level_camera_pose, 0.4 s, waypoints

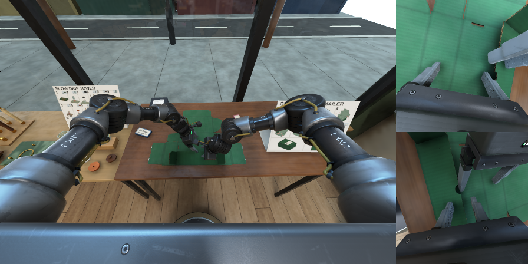R 30 654 375, -31 89 34, 0 -36 93, 42. L -13 678 446, 43 90 0, -1 0 -100, 98. Base. Head 0 52. Camera 696, 0 79 62, 100 0 0
R508663344469589534500464593042 L497670361543590500499500400098 B500500500 E500500

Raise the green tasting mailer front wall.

R514658330469593521500477597040 L497672361542591500499500400100
